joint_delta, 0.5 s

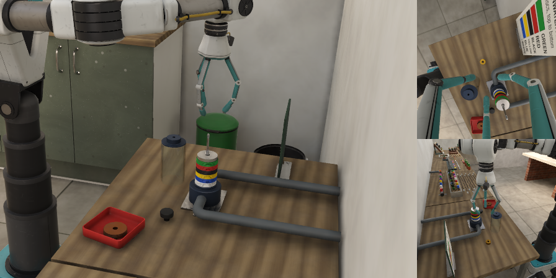R joints 98 15 -93 72 -84 91 -79, 571 41 213, 0 0 -100, 72 -69 0, 62, tips 0 -37 199, 32 19 199, -32 19 199. Torso joints 389. Base. Camera 918 -1272 739, -23 88 -41, 96 28 5

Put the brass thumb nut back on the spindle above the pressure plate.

R398450458472429405336501t500500500i501500500m500500500 B500500500
